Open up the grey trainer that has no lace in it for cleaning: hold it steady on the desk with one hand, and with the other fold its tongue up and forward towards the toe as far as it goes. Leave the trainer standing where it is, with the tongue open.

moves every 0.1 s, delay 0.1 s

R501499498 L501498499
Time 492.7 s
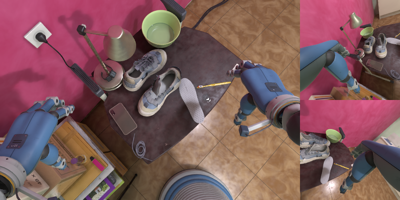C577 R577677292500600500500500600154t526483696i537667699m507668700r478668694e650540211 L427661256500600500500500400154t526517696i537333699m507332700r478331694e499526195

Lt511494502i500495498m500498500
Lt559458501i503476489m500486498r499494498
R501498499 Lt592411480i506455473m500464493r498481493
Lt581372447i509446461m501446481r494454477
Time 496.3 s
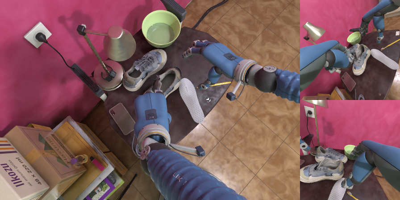C577 R546706330465594502458483589126t526499698i537650699m507651700r478652694e648585235 L504692279499600502515502401000t556377652i549331698m509436603r482440595e539532200

R479520525504493508500 L536523539e508530527
R482518522504494507500 L528521538502498499500e509531526
R486514517504496506500 L520516533e508529523
R489509513504497505500 L514511527503499500500e506525519
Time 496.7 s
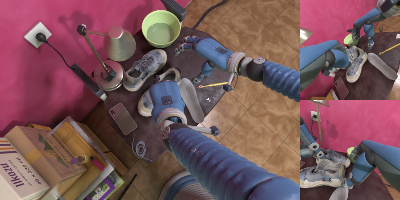C577 R539713339458591499451477584126t526499698i537650699m507651700r478652694e637600236 L516701292499600502518502402000t556377652i549331698m509436603r482440595e543540206

R493504508 L508505518e503519515
Le501513511
L500498503502500500500
hold
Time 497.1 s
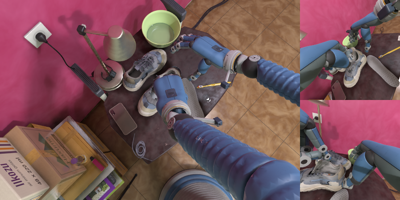C577 R535715342455589500449474582126t526499698i537650699m507651700r478652694e634610236 L519704298499600503519503402000t556377652i549331698m509436603r482440595e545545210

R502499497
hold
hold
hold
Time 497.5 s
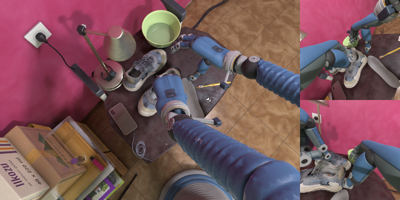C577 R535715342454589501450473582126t526499698i537650699m507651700r478652694e634610236 L518704298500600504519504402000t556377652i549331698m509436603r482440595e546545210

L502496499
hold
hold
hold
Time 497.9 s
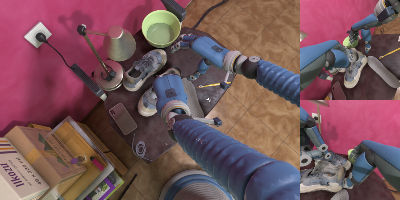C577 R535715342454589501450473582126t526499698i537650699m507651700r478652694e634610236 L519703298499600504519504402000t556377652i549331698m509436603r482440595e546545210

hold
R500504492t500505500i500494500m500495500r500495500 L501504499
R497511488 L501511500
R493518483t500505500i500494500m500495500r500495500 L501518500
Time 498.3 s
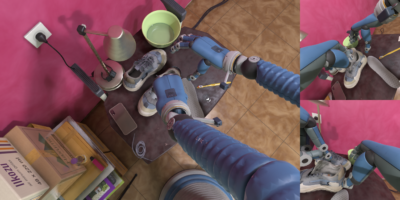C577 R535716342454589501450473582121t527501698i537647699m507649700r478649694e634610236 L519704298499600504519504402000t556377652i549331698m509436603r482440595e546545210

R491521481t500505500i500494500m500495500r500495500 L501522500e493522519
R490523480t500505500i500494500m500495500r500495500 L500524500500500500500e493523519
R490522480t500505500i500494500m500495500r500495500 L500524499e491524519
R490521481500499501500t500505500i500494500m500495500r500495500 L500524499e492524519
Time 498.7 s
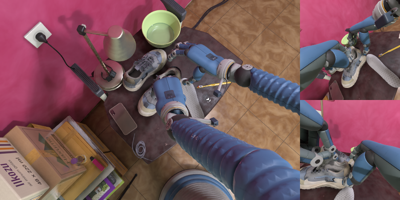C577 R531724336455589501450473583108t527507698i537640699m507642700r478643694e636615237 L518712299500600503519503402000t556377652i549331698m509436603r482440595e545551215

R492518483t500505500i500494500m500495500r500495500 L500523498e493524518
R495514487t500505500i500494500m500495500r500495500 L501521498e492522517
R497510489t500505500i500494500m500495500r500495500 L501518498e490520515
R499506492t500504500i500495500m500495500r500495500 L501514498e491517513
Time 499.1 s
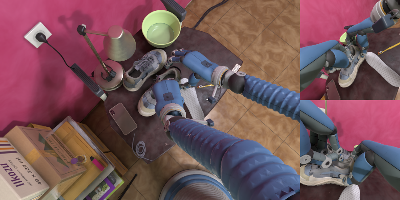C577 R528730332455589501449473582095t527513698i537632699m507636700r478637694e638621237 L518721299500600503519503402000t556377652i549331698m509436603r482440595e543557219

Rt500505500i500495500m500495500r500495500 L500510499e494515510
Rt500505500i500495500m500495500r500495500 Le495512508
R502499495t500505500i500501500m500495500r500495500
Rt500504500i500501500m500499500r500495500
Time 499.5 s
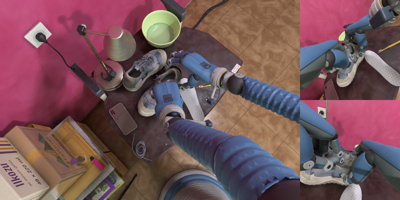C577 R527731332454589501450473582084t527519698i537628699m507630700r478631694e638623237 L518725299500600503519503402000t556377652i549331698m509436603r482440595e541560222

Rt500504500m500501500r500495500
Rt500504500r500495500
Rt500504500r500495500
Rt500499500r500499500
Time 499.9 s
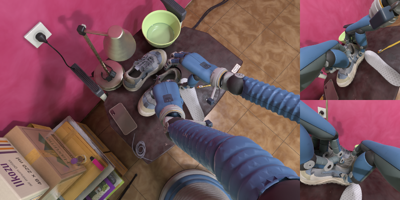C577 R527731331454589501450473582082t527523698i537629699m507631700r478624694e638623237 L518724299500600504519504402000t556377652i549331698m509436603r482440595e541560222

Rt500503500i500497500m500498500r500501500 L500499498
Rt500506500i500495500m500497500 L496498493
Rt500509499i500494500m500496499 L490497487
L484494481
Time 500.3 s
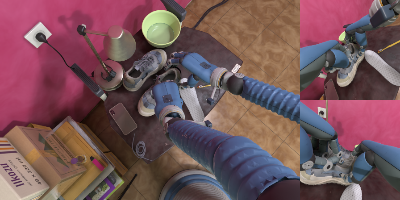C577 R527731331454589501450473582080t527524698i537628700m507631700r478624694e638623237 L517725298500600504519504402000t556377652i549331698m509436603r482440595e541560222

Rt500509499i500494500m500496499r500499500 L480492478499499500500
L479488477
L480484478
Rm500496500 L480484479
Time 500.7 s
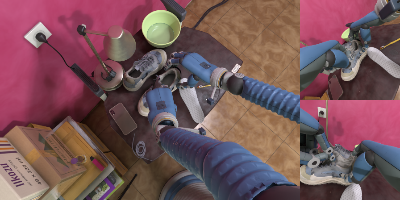C577 R527731331454589501450473582079t526524698i537628700m507630699r478624694e638623237 L510722291499600504520504402000t556377652i549331698m509436603r482440595e537557221

L479488478i501493496
L478493480i501492495
L480497481i501491494
L483499485i500493494
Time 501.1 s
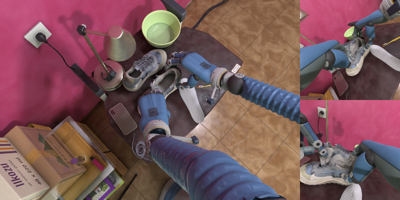C577 R527731331454589501450473582079t526524698i537628700m507630700r478624694e638623237 L503718284499600504520504402000t556377652i550327696m509436603r482440595e530551219

L488500488i500498498
L493500493
L498499496500500501500i500502501
L500499498
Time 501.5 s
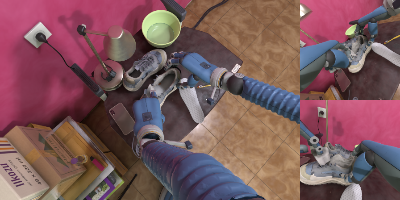C577 R527731331454589501450473582079t526524698i537627700m507630700r478624694e638623237 L499719281500600503520503402000t556376651i550323692m509436603r482440595e525551219

Li500501501
hold
L501498499
hold
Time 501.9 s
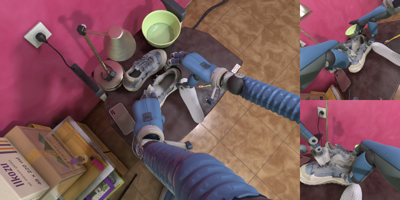C577 R527731331454589501450473582079t526524698i537627700m507630700r478624694e638623237 L498719280499600503520503402000t556376651i550324693m509436603r482440595e525551219

hold
L500499498
L498500497
L497501495
